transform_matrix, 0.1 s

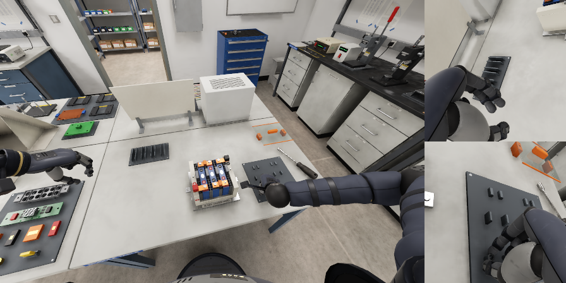R 411 -238 25, 0 0 -100, 94 -34 0, 1, tips 15 35 125, 16 57 126, 6 44 74, -10 40 66, -22 39 59. L 392 400 243, -1 0 -100, -82 57 0, 19, tips 15 -30 124, 24 -64 125, 7 -64 125, -10 -40 66, -22 -39 60. Base. Camera 129 -4 675, 67 -4 -74, -5 -100 0
right matrix: 0.344 0.939 -0.001 0.411 0.939 -0.344 -0.003 -0.238 -0.003 0.000 -1.000 0.025; gripper: 0.001; thumb: 0.015 0.035 0.125; index: 0.016 0.057 0.126; middle: 0.006 0.044 0.074; ring: -0.010 0.040 0.066; little: -0.022 0.039 0.059
left matrix: -0.574 -0.819 -0.006 0.392 -0.819 0.574 -0.001 0.400 0.004 0.005 -1.000 0.243; gripper: 0.019; thumb: 0.015 -0.030 0.124; index: 0.024 -0.064 0.125; middle: 0.007 -0.064 0.125; ring: -0.010 -0.040 0.066; little: -0.022 -0.039 0.060
base: 0.000 0.000 0.000

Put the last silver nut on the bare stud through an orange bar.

right matrix: 0.344 0.939 -0.002 0.411 0.939 -0.344 -0.003 -0.237 -0.004 0.000 -1.000 0.031; gripper: 0.000; thumb: 0.016 0.045 0.121; index: 0.018 0.046 0.122; middle: 0.006 0.044 0.071; ring: -0.010 0.040 0.063; little: -0.021 0.040 0.057
left middle: 0.007 -0.063 0.125; little: -0.021 -0.039 0.060
